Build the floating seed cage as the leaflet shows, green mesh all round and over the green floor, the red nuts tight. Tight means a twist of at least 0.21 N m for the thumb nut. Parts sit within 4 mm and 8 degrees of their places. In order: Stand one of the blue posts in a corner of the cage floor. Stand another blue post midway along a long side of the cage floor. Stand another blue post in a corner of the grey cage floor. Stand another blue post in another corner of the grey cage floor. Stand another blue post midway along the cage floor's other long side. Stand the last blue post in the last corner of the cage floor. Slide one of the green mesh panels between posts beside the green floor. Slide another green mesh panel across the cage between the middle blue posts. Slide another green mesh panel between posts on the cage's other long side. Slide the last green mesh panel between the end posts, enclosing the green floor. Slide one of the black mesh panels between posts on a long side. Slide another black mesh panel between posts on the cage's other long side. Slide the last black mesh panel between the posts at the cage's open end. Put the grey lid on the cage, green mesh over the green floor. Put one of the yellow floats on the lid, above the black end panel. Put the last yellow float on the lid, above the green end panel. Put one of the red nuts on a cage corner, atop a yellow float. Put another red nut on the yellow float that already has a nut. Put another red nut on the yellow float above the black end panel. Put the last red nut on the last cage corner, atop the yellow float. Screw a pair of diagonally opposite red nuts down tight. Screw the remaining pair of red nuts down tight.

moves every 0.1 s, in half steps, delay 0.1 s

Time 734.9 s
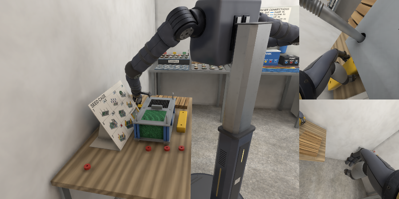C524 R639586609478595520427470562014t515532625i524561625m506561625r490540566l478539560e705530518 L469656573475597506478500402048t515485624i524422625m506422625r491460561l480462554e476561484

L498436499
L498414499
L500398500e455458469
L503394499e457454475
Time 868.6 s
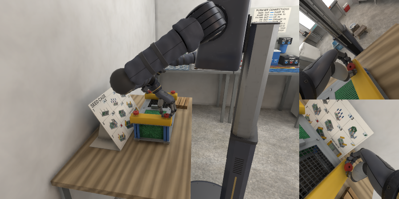C524 R494619557499600500401499487019t508529623i526561625m504565625r490543556l478541551e596560572 L517619466500600500406500534020t525471624i523435625m505439624r490457556l478458551e473551406

hold
R497502506502514499500 L499502498500512500500
R497502508502532499500 L499502498498528501500
R497502508500544500500 L499502498498542501500
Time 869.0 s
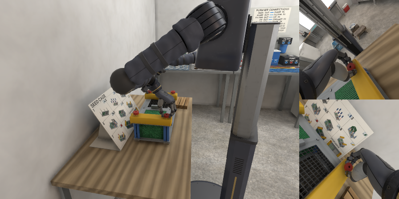C524 R494619557500600500401500490020t510529623i525562625m503565625r490543556l478541551e596560572 L517619466500600500407500536020t525472624i523435625m505439624r490457556l478458551e473551406

R499502507500548500500 L497502499501546502500
R499502507500548500500 L497502499501546502500
R497502508502548499500t518535484i496484493 L497502499500546500500
R498504510501550497500 L497502499500548500500
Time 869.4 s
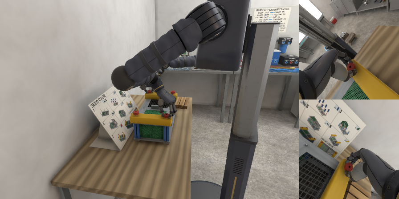C524 R494619556499600499402499520020t511529623i525562625m503566625r490543556l478541551e597566566 L517619466500600500422500563020t525472624i523434625m505439624r490457556l478458551e472551414

R500504509501550497500 L495504496499548503500t487467485m501510495
R501504511502542499500 L493504495499538503500
Rt505528487i496487495m502481492 Lt490467485m500507496
Rt490511496i498490497m502483493 L490502498t514476490i497521493m499511495
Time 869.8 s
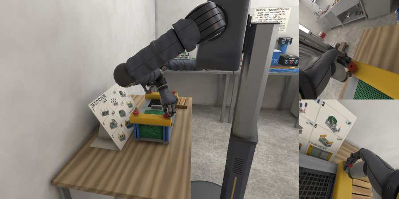C524 R493619556499600500413499549000t530551616i523556622m503562624r490543556l478541551e595573558 L518619466501600500445501584005t504460619i523436625m507444622r490457556l478458551e473550422

Ri499489497 Lt515486496
R504500500t491510496i500488496m500485493 Lm498513494
R504502500499502498500t492512494i499488496m499484493 Lt512488495i498518493m497515493
Rt492513493i499488495m498484492 Lt512487494i498518493m498517492
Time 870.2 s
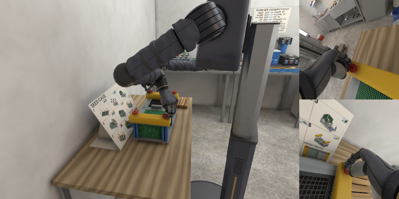C524 R493619558499600500414499551000t528552617i522554623m507557624r490543556l478541551e595573557 L518619464501600499447501585000t506448616i522441624m507442624r490457556l478458551e473550422

R504502495t492514492i498487495m498484492
Rt492515492i499487495 Li498519493
Lt510486494m495517492
Ri499486494 Lt510489495i498517493m495516492l500501501
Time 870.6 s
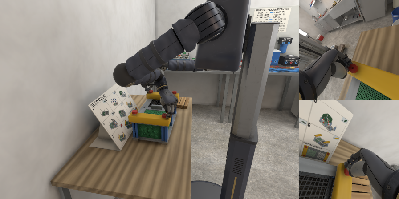C524 R493619558499600500415499552000t529552617i521554624m503555624r490543556l478541551e595573557 L518619464500600499448501585000t508447616i523442625m510443625r490457556l478458551e473550422

Rt491515492m502485493 L497502508t508500502i499510497m496509496r500500503l501502503
L498502505t507512506i499502499m497502499r500502505l501502506
Rt491516492i498485494m501485492 Lt506517507i499499500m499499500r500503508
Rt491516491i498484493m498485491 Lr500502506l500501503
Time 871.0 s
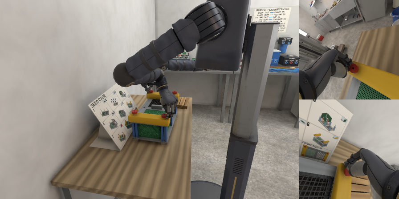C524 R493619559499600501415499552000t529552617i522554624m507553624r490543556l478541551e595573557 L518619464500600499448501585000t508449618i524442625m508442626r490458559l479460554e473550422

Rt490512494i499486494m499488493r500501498l500501499 L496504505t507518507m499501499r500501505l500500502
Rt489504498i499491497m500491496l500501498 Lt507520507r500500502l500500502
R499500498500500500500t487497501i498496499m499495498r500501498 L499500498500500500500t507523507
Rt486489503i499500501m500499500r500501498l500501498 Lt506525506l500500501
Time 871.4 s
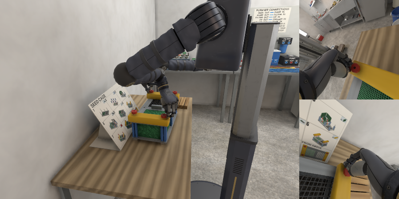C524 R494619559499600500415499552000t530551618i523554625m506552624r490543555l478542550e595573557 L518618465500600499448501585000t513452620i524442625m506441626r490460566l478460558e473550422

Rt488488503i500502502m501500500r500500501l500500501 Lt506524505l500500501
Rt489488503m500500499r500499503l501499503 Lt505523504
Rm500499499r500498504l501498504 Lt504523504
R502504504t495502499i499494497m499495497r500499504l501498504 Lt504522504
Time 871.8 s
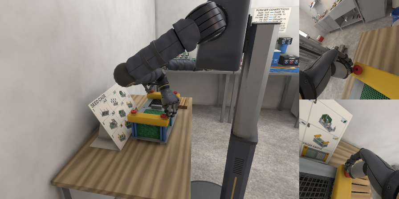C524 R493618558499600501415498552000t522545619i522557627m507553625r490543555l478542550e595573557 L519618463501600499449502586004t516461623i524442625m506441625r490460566l478460559e473550422

R503504505t497507498i499492496m499494497r500499502l500500501 Lt503522503
R501504506t496502501i500497498m500498499r500500502l500500502 L489506510t503521503
R499502507t496494503i501502500m500504501r500500502l500500503
R501498506t495489504i501504500m500508502r500499507l500499504 Lt502503500
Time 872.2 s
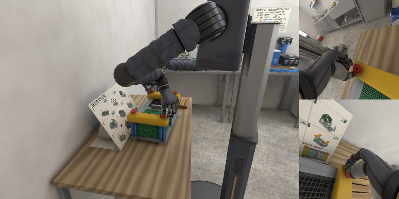C524 R493619558499600500415499552000t520546619i522555625m506550623r490542559l478541553e595573557 L518618464501600499448501586022t517479627i524442625m506441625r490460566l478460559e473550423

R502492504t495489504i501503500l501498505 Lt500497500
R502486504t494489504r500499503 Lt500493499
R504480503t494490504i501500500r500500501l500500502 Lt499490499
R504476503t493492503l500500501 L502502499t499487498
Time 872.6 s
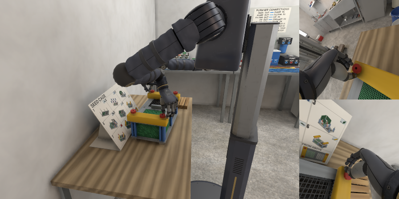C524 R493617559499600500415499552004t519539623i523559626m506558625r490540566l479539559e594573558 L518618465500600499448501586024t517481627i524442625m506441625r490460566l478460559e473550423

R504476503t493493502 Lt499486498
Rt495497500 Lt500486498
Rt501503499 Lt501489498
Rt503504498
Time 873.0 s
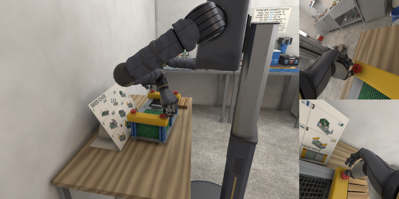C524 R493613559499600500415499552012t512531626i524559625m506558625r490540566l479539560e594572559 L518619465500600499448501585011t515468625i524442625m506441625r490460566l478460559e473550422

Rt503503499 Lt501495499
Lt501496499
hold
Lt502498499
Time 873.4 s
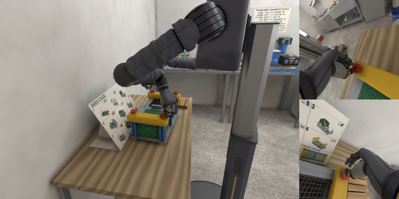C524 R493613559499600500415499552008t515535624i524558625m506558625r490541566l479539560e594572559 L518619465500600499448501585006t514463624i524442625m506441625r490460566l478460559e473550422

hold
R499498498 Lt502499500
R499496498 Lt502500500
hold
Lt502500500
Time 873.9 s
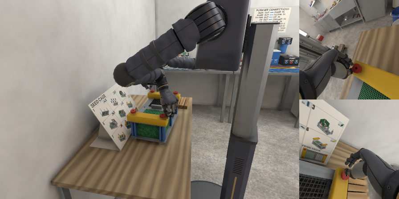C524 R493613559499600500415499552008t515535624i524558625m506558625r490540566l479539560e594572559 L518619465500600499448501585006t515463624i524442625m506441625r490460566l478460559e473550422

Lt502500500
Rt500498500i500502500m500502500 Lt502502500i500498500m500498500
R500500500500498500500t500490500i500510500m500511500 L499500498500498500500t502512500i500490500m500490500
R500500500500494500500t500486500i500514500m500514500 L499500498500494500500t502519500i500486500m500486500
R500500500500492500500 L498500501500490500500t502520500
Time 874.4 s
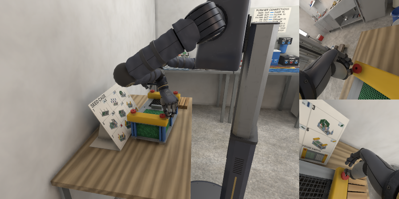C524 R493612559499600500414499552015t515532624i524562625m506562625r490540566l479539560e594572559 L518619464500600499447501585012t515466624i524439625m506438625r490460566l478460559e473550422

R500500500500490500500 L498500501500488500500t502515499
R500500500500470500500 L500500500500470500500
R499500498500444500500 L500500500500446500500t499500500
R500500500502430499500 L500500500500430500500t498494501
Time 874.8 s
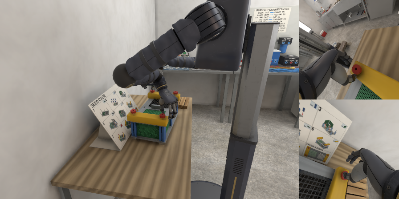C524 R493612559499600500408499540036t515521624i524573625m506573625r490540566l479539560e596569562 L518619464500600499436501577044t517486623i524428625m506427625r490460566l478460559e473551419

R500500500500426500500 L502500499500426500500t499492501
R502500499500424500500 L500500496500426500500t502492501
R500498500500426500500 L499500494500426500500t505491501e504498426
R499496498500448500500 L500502491500446500500t509491501
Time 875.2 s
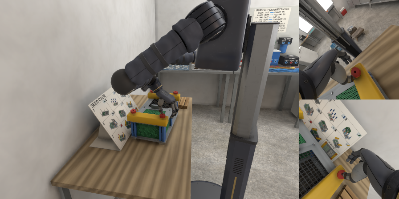C524 R493613559500600501401500487037t515521624i524573625m506573625r490541566l479539560e596559573 L518618466500600499406501534042t508484624i524427625m506427625r490460566l478460559e474553405

R500496496498478501500 Lt514491501
Lt518492500
R501498497500500500500 Lt520493500
L503502485497498499500t522493500
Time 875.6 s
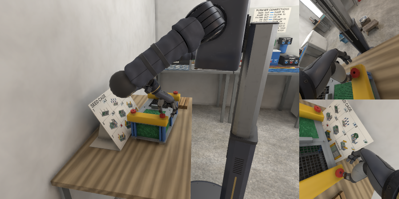C524 R493613560499600500407499464037t515521624i524573625m506573625r490540566l479539560e594555575 L517618466500600500401500511038t504480624i524427625m506427625r490460566l478460559e474552399

Lt523493500
R501498493 Lt524492499
Lt525492499
Lt526491498
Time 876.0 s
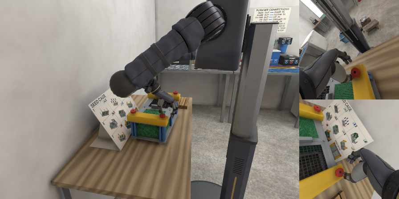C524 R493613560499600500407499464037t515521624i524573625m506573625r490540566l479539560e594555575 L518618467500600500401500511038t506480624i524427625m506427625r490460566l478460559e474552399

R501496488 Lt527491498
R502496487 Lt527491498
Lt527491498
Lt527491497
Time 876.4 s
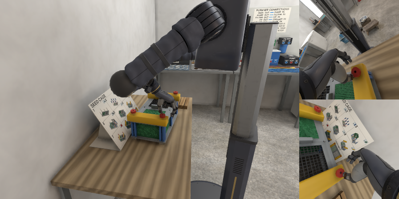C524 R493613559499600500407499464037t515521624i524573625m506573625r490541566l479539560e594556575 L518618467500600500401500511037t509480624i524427625m506427625r490460566l478460559e474552399

R500496491 Lt527490497
Lt528490497
Rt500494500i500507500m500507500 Lt528497498i500493500m500493500
R501494493 Lt528498498
R501492493t500495500 L502500474t528499498
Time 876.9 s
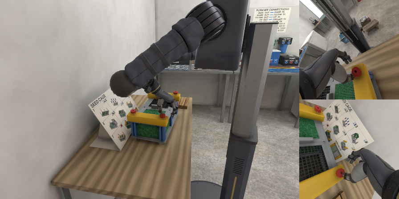C524 R493613559499600500407499464044t515518624i524577626m506576625r490541566l479539560e594556575 L518618468501600501401501512042t510481624i524424625m506423625r490460566l478460559e474552400

R501492493 L501498472
R500490491502496499500 L500494473498494501500t526498498
R501488493502490499500 L498490479498486501500
R503488494500482500500 L495484482498478501500t518498498
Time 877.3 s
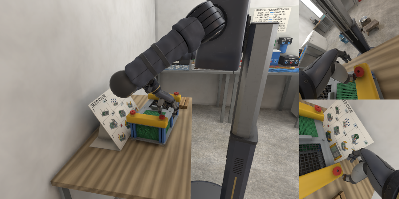C524 R493611559499600500408500462050t515515624i524580625m506580625r490540566l479539560e594555576 L518618466501600500400501510048t520483624i524421625m506420625r490460566l478460559e474552398

R510488497500472500500 L493476483498470501500t516499498
R514486497500468500500 L492474484496464502500t515500498
R518488495500466500500 L489478483496464502500t513499499
R519494497502466499500 L486480489501464502500t492502501
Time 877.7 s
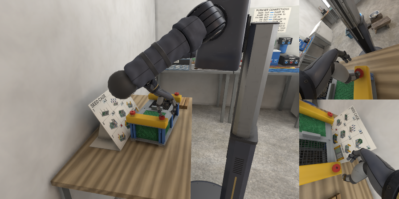C524 R495609558499600500418500443050t515515624i524580625m506580625r490540566l479539560e592553577 L516613464500600499401500487048t534483623i524421625m506420625r490460566l478460559e474550391

R517500502501468497500 L484484495500466500500t485503502
R515506503499470498500 L483490498500470500500t486502501
R510512502500476500500 L487500497500478500500t490501500
R504512500500484500500 L491506496500486500500
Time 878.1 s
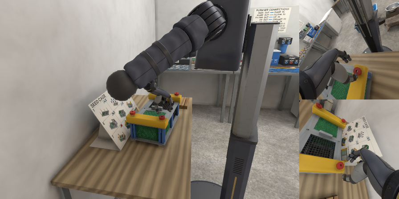C524 R499609558500600501433500426050t515515624i524580625m506580625r490540566l479539560e591552578 L512611462500600499407500464050t519486624i524421625m506420625r490460566l478460559e475547382

Lt497500500
L499502498500498500500
hold
hold
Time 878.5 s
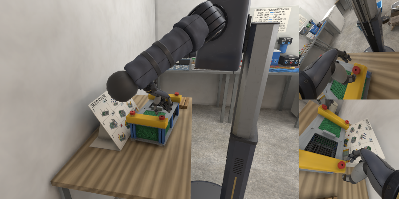C524 R499611558500600501437500422050t515515624i524580625m506580625r490540566l479539560e590552577 L512611462500600499408500460050t515486624i524421625m506420625r490460566l478460559e476547380

L502500499
hold
R499500498
hold
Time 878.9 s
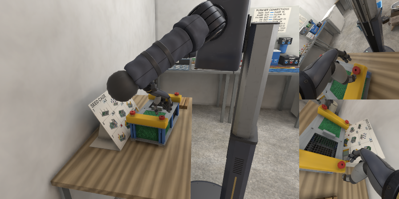C524 R499611558500600501437500423050t515515624i524580625m506580625r490541566l479539560e590552577 L512611462500600499408500460050t515486624i524421625m506420625r490460566l478460559e476547380

hold
hold
R500500504
R499502507
R499502507
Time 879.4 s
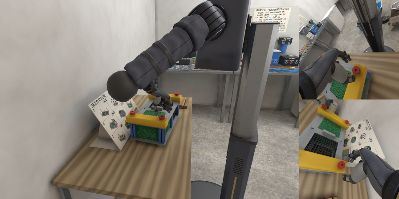C524 R499611559500600501437500423050t515515624i524580625m506580625r490541566l479539560e590552577 L512611462500600499408500460050t515486624i524421625m506420625r490460566l478460559e476547380

hold
hold
R502498499500498500500 L500500500500498500500
R502496495500492500500 L499496498500492500500
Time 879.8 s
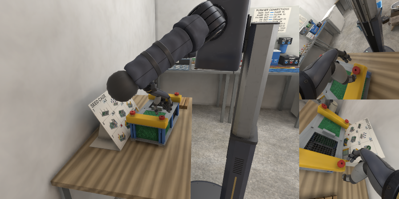C524 R499611560500600501437500422050t515515624i524580625m506580625r490541566l479539560e590552577 L512611462500600499408500460050t515486624i524421625m506420625r490460566l478460559e476547380

R503496492500484500500 L498494496500484500500
R503496489500476500500 L497494495500476500500
R503496489500470500500 L495494496501470502500
R503496489499468498500 L495494494501468502500
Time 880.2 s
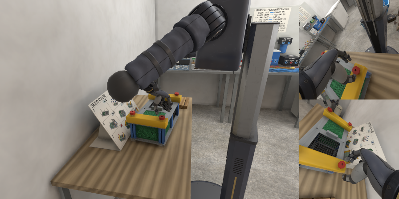C524 R500610558500600501446500416050t515515624i524580625m506580625r490541566l479539560e588552577 L511611461501600499414500450050t515486624i524421625m506420625r490460566l478460559e477546377

R503496489499468498500 L496496493500468500500
R503500489500468500500 L497500495500468500500
R502504490500470500500 L498504496501470502500
R503506492500476500500 L499506498501476502500
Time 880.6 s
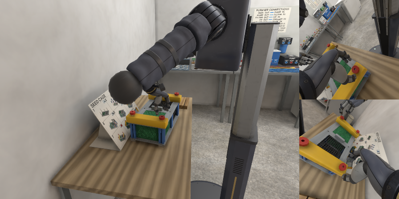C524 R500610556500600500468500405050t515515624i524580625m506580625r490540566l479539560e582553576 L511610460500600499428499430050t515486624i524421625m506420625r490460566l478460559e480545370

R501506497500482500500 L500506500502482499500
R502506499
L499502498500498500500
hold
